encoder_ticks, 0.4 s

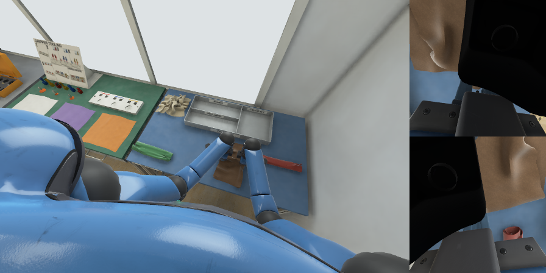R joints -18 8 83 -1 -88 -72, 479 -93 42, 5 0 -100, 100 0 5, 2. L joints -26 12 78 -1 -87 -63, 477 25 43, 5 -1 -100, -100 -1 -5, 21. Torso joints 806. Base. Camera 95 20 896, 49 15 -86, 29 -96 0
1848,2141,2990,2037,1043,1225,2,1750,2187,2933,2038,1053,1326,21,806,0,0,2048

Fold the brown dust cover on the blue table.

1848,2142,2971,2037,1063,1225,0,1750,2183,2923,2038,1072,1326,41,806,0,0,2048
